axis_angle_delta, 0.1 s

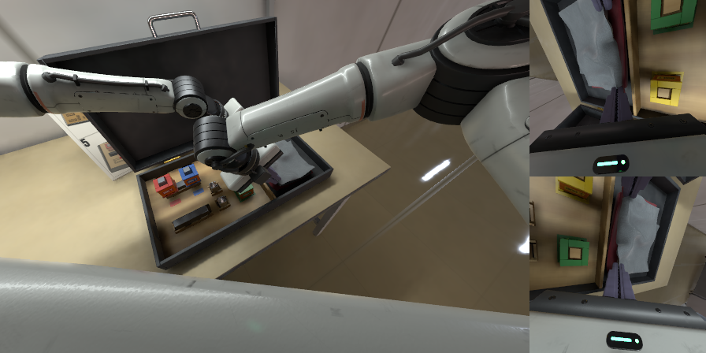R 430 7 859, 38 -37 -85, 52 -68 52, 2. L 559 99 854, 40 -34 -85, -51 68 -52, 3. Base. Head 6 54. Camera 142 7 1267, 58 6 -81, 10 -100 0

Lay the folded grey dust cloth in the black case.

right position: -0.1 -0.1 -0.5; rotation: -0.89 -0.19 0.40 0.1; gripper: 0.0
left position: 0.2 0.2 -0.2; rotation: -0.51 0.26 0.82 0.1; gripper: 0.0
base: 0.0 0.0 0.0
